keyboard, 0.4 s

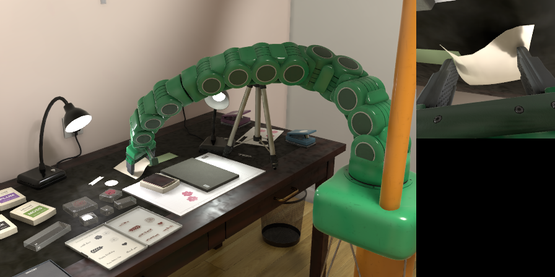R -258 699 1635, -15 83 54, -71 29 -64, 79. Camera 731, -1 35 94, 100 2 0

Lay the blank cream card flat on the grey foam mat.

> d25 w1 e10 x1
